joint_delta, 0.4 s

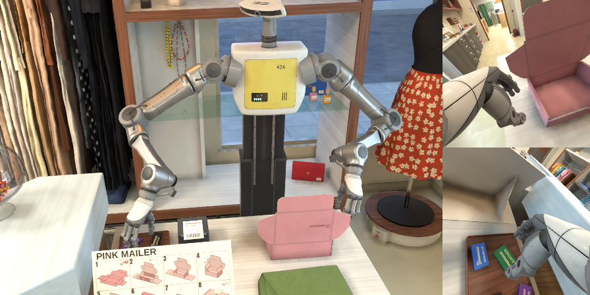R joints 19 64 -45 99 22 -61 85, 602 -506 135, 0 1 -100, 82 -57 0, 76, tips 11 5 134, 25 97 135, 6 97 135, -11 98 131. L joints -1 51 -41 127 9 -56 75, 464 238 132, 2 -34 -94, -99 -12 3, 49, tips 13 -18 134, 25 -84 135, 7 -84 135, -12 -85 132. Torso joints 921. Base. Camera 1850 -230 1118, -89 1 -45, 2 100 -3

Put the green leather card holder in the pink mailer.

R514431515397476436587501t500500500i500500500m500500500r500500500 L500500500501500500500501t500500500i500500500m500500500r500499500 B500500500
